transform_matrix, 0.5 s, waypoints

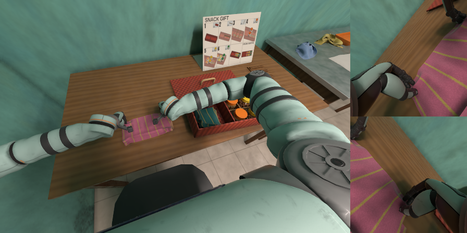R 461 -80 13, 0 0 -100, 99 10 0, 10, tips 13 27 105, 18 50 105, 3 50 105. L 455 123 13, 0 0 -100, -99 10 0, 8, tips 13 -29 105, 18 -49 106, 3 -50 106. Base. Head -17 52. Camera 131 -22 544, 48 -18 -86, -29 -96 4
right matrix: -0.101 0.995 0.002 0.461 0.995 0.101 -0.001 -0.080 -0.001 0.002 -1.000 0.013; gripper: 0.010; thumb: 0.013 0.027 0.105; index: 0.018 0.050 0.105; middle: 0.003 0.050 0.105
left matrix: -0.103 -0.995 0.005 0.455 -0.995 0.103 0.002 0.123 -0.002 -0.005 -1.000 0.013; gripper: 0.008; thumb: 0.013 -0.029 0.105; index: 0.018 -0.049 0.106; middle: 0.003 -0.050 0.106
base: 0.000 0.000 0.000
head: -0.300 0.902

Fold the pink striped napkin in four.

right matrix: -0.100 0.995 0.002 0.462 0.995 0.100 -0.002 -0.080 -0.002 0.002 -1.000 0.010; gripper: 0.000; thumb: 0.013 0.036 0.105; index: 0.018 0.040 0.106; middle: 0.003 0.041 0.105
left matrix: -0.103 -0.995 0.003 0.456 -0.995 0.103 0.003 0.123 -0.003 -0.003 -1.000 0.011; gripper: 0.000; thumb: 0.013 -0.038 0.104; index: 0.018 -0.038 0.104; middle: 0.003 -0.038 0.105
